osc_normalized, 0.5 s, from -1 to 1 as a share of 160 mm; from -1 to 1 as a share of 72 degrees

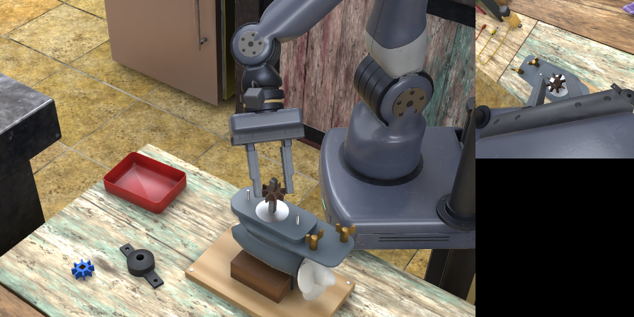R 286 235 1031, -11 66 -74, 99 15 -2, 39. Camera 351 1047 1790, -1 -76 -65, -100 1 0

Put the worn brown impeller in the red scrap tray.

[0.111, -0.112, 0.342, -0.012, 0.005, -0.050, 0.47]
